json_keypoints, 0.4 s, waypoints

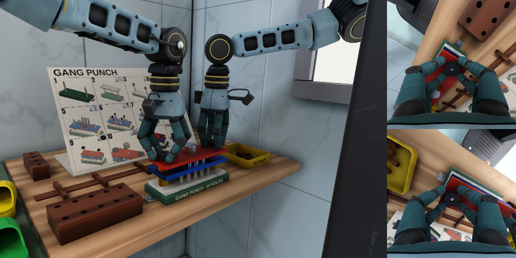R 357 -191 101, 0 0 -100, -55 83 0, 20, tips 18 -18 131, 19 18 131, -19 18 131, -19 -18 131. L 343 -40 101, 0 0 -100, 78 62 0, 20, tips 19 18 131, 19 -18 131, -19 -18 131, -19 18 131. Base. Camera -121 232 295, 77 -58 -25, -59 -80 3
{"right": {"points": [356.4, -190.7, 220.9, 367.9, -207.1, 100.9, 346.0, -174.1, 100.9], "thumb": [18.5, -17.8, 131.3], "index": [18.6, 17.9, 130.8], "middle": [-18.6, 18.4, 131.1], "ring": [-18.6, -18.1, 131.1]}, "left": {"points": [343.1, -39.7, 221.1, 358.5, -27.1, 101.1, 327.1, -52.2, 101.2], "thumb": [18.9, 18.3, 131.0], "index": [18.6, -18.2, 131.1], "middle": [-18.6, -18.0, 130.9], "ring": [-18.6, 17.9, 131.4]}, "base": [0.0, 0.0, 0.000]}

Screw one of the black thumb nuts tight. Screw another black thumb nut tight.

{"right": {"points": [356.8, -190.8, 221.3, 369.3, -193.0, 101.3, 344.5, -187.2, 101.3], "thumb": [18.5, -9.6, 131.3], "index": [18.6, 11.2, 130.8], "middle": [-18.6, 9.9, 131.1], "ring": [-18.6, -10.1, 131.1]}, "left": {"points": [344.0, -39.1, 220.6, 345.1, -26.4, 100.6, 341.7, -51.6, 100.6], "thumb": [18.9, 11.3, 131.0], "index": [18.6, -11.5, 131.1], "middle": [-18.6, -11.7, 131.0], "ring": [-18.6, 10.4, 131.4]}}
